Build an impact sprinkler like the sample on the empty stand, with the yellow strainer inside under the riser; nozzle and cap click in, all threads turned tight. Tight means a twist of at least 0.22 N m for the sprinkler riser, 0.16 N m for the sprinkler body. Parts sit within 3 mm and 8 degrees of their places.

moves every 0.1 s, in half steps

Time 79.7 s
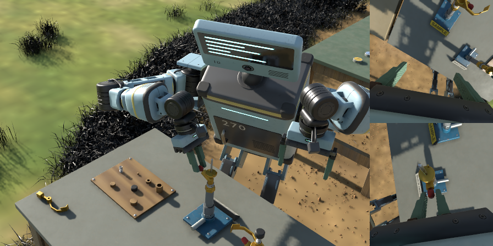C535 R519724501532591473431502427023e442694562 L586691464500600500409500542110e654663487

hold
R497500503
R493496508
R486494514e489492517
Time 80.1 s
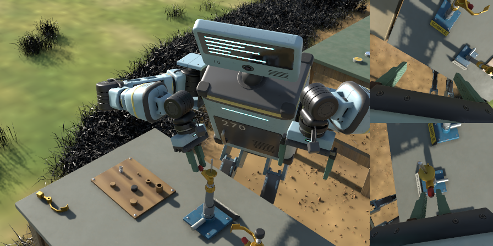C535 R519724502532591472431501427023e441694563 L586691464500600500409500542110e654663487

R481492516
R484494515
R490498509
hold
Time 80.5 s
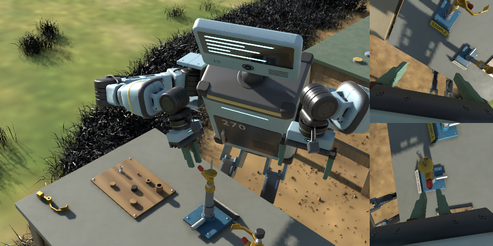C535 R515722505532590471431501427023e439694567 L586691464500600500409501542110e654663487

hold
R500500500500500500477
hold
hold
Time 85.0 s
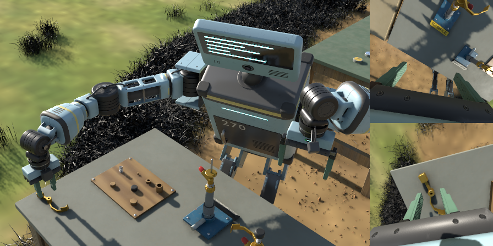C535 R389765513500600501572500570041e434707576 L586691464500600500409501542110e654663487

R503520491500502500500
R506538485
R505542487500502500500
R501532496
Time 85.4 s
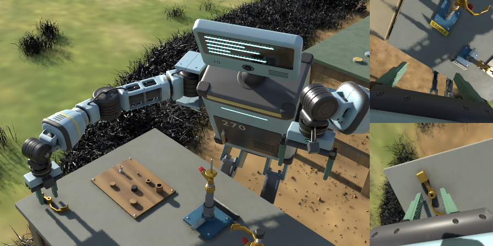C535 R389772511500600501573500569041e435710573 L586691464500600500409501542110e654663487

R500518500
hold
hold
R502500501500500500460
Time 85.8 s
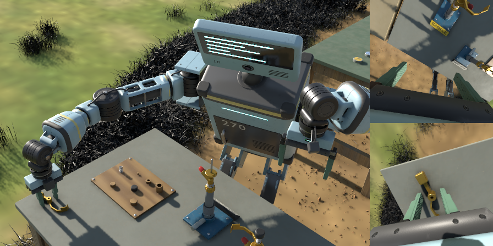C535 R390774511500600500573500569040e436711572 L586691464500600500409500542110e654663487

hold
hold
hold
hold
hold
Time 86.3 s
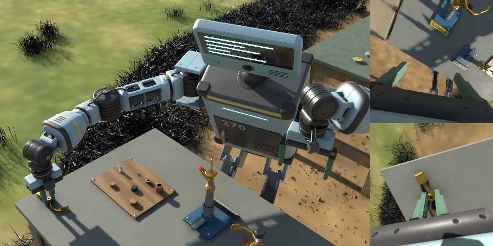C535 R390774511500600500573500569017e435711573 L586691464500600500409500542110e654663487

R500484500
R500470500
R503468499
R510472497500494500500
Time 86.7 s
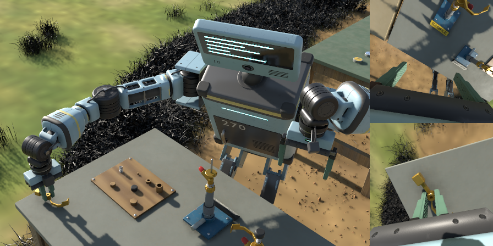C535 R390768511500600500572500569016e435708574 L586691464500600500409500542110e654663487

R538458495500480500500
R569440492500466500500e484466549
R591436489500456500500e485464539
R601444486501450498500
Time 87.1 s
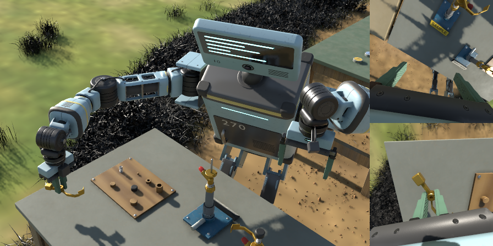C535 R406756509499600500551500586016e432702581 L586691465500600500409500542110e654663487

R604450485501448498500
R606450486500448500500
R606450486500448500500
R606450486501448498500
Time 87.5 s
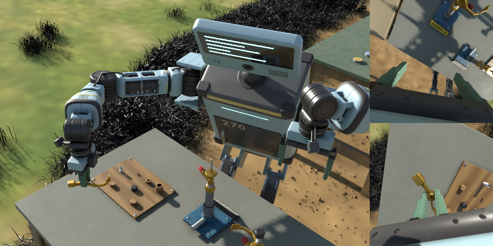C535 R428746506499600500514500599016e431699584 L586691464500600500409501542110e654663487

R606452486501448498500
R604452485501450498500
R606450486500450500500e516470470
R604450485500448500500
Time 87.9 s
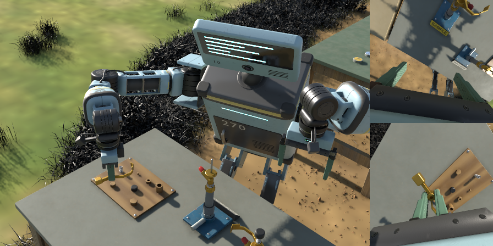C535 R451735503499600500476500597016e434694579 L586691464501600500409501542110e654663487

R604450485502448501500
R604450485500450500500
R603452487501450498500
R603452487501450498500
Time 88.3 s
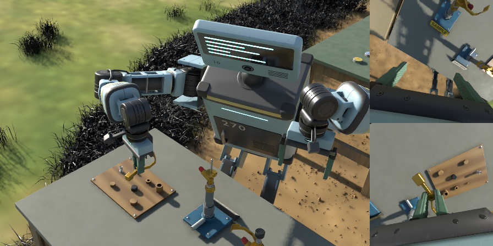C535 R474724500500600500441500581016e439688569 L586691464500600500409501542110e653664487

R604452485500450500500e540460451
R604452485500448500500e546444455
R602450485500448500500e552450453
R601452486500450500500e558452453
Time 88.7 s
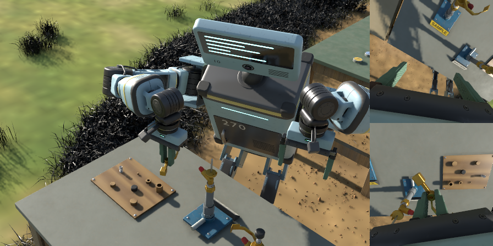C535 R496714497500600500414500552016e449679558 L586691464500600500409501542110e654663487

R604450485500450500500e565448458
R603452487500450500500e568460455
R599456488500452500500e568472455
R590462487500456500500e566478460
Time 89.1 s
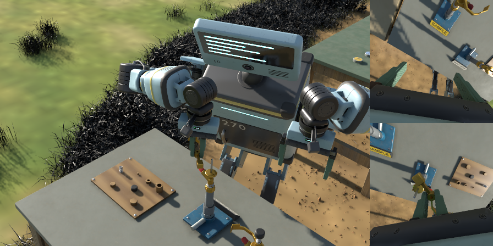C535 R518704494500600500401499517016e464670548 L586691464500600500409501542110e654663487

R570480490500466500500
R545496493500478500500
R520502497500488500500
hold
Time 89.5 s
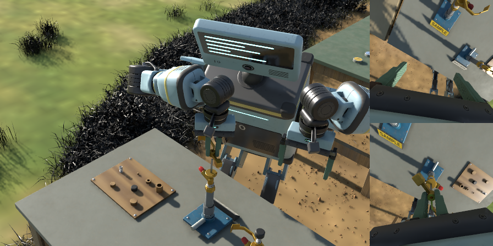C535 R527702493499600500400499502016e472668543 L586691464500600500409501542110e654663487

hold
hold
R501508503
R501514503
R499514502500494500500
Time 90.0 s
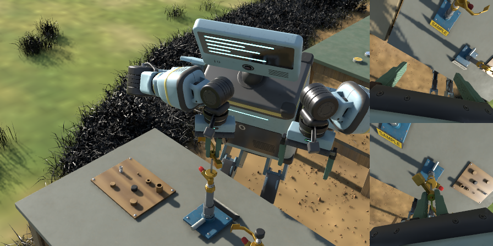C535 R527704493499600500400499502016e472669543 L586691464500600500409500542110e654663487

R500510500500486500500
R500508500500474500500
R500506500500462500500
R500504500500454500500
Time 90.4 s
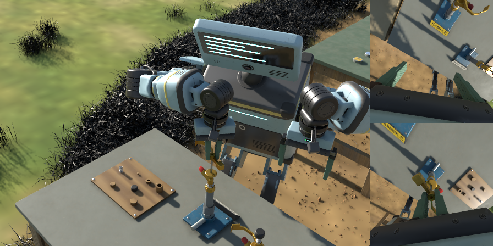C535 R527706493500600500401500483016e471671543 L586691464500600500409500542110e654663487

R500504500500452500500
R500506500500456500500e496508499
R500508500500462500500
R500504500500478500500
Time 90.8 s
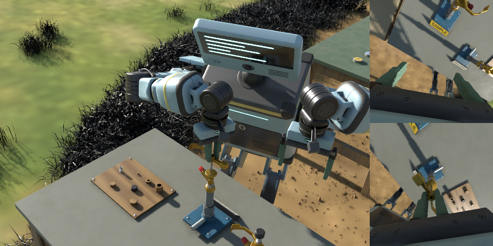C535 R527707493500600500413500452016e470674542 L586691464500600500409500542110e654663487

hold
hold
R500518500
R500536500
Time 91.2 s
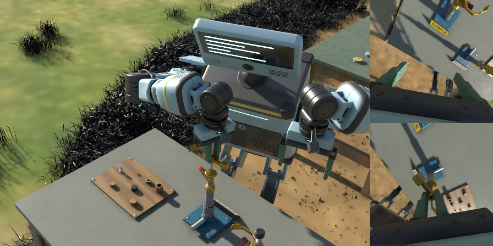C535 R527708493500600500414500449016e470675542 L586691464500600500409501542110e654663487

R498546499
R498546499
R500536500
R500522500
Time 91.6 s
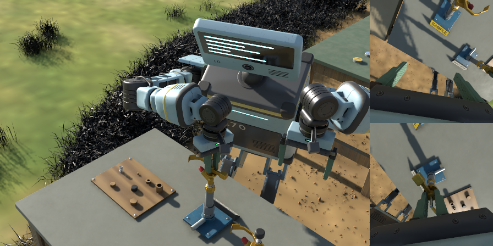C535 R527718493500600500414500449016e468680541 L586691464500600500409500542110e654663487

hold
hold
hold
R500508500502500501518
hold
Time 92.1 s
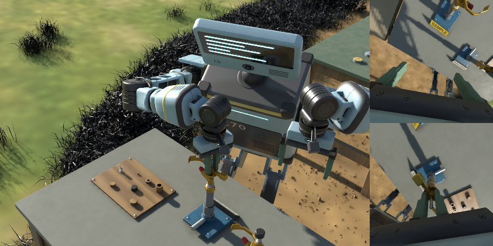C535 R527719493500600500414500449020e467680541 L586691464500600500409501542110e654663487

R499508502
hold
hold
R500498500
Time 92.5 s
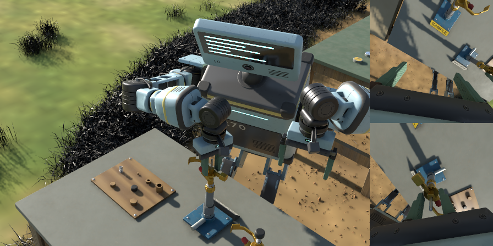C535 R527720494500600500414500449034e467681541 L586691464500600500409500542110e654663487

hold
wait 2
R500500500500500500478
hold
hold
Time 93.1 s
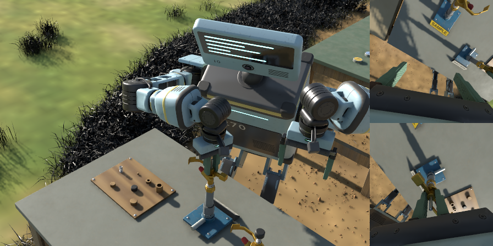C535 R527720494500600500414500449016e467681541 L586691464500600500409501542110e654663487

hold
hold
hold
R500500500500506500494
R500498500500518500500
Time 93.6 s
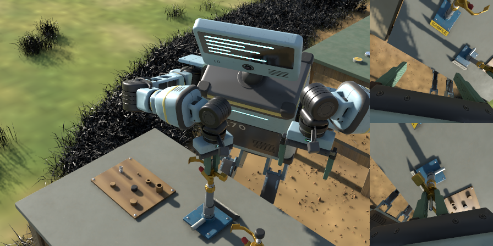C535 R527720494500600500412500452016e467680541 L586691464500600500409501542110e654663487

R500498500500520500500e500488504
hold
R499500497498504499518
hold
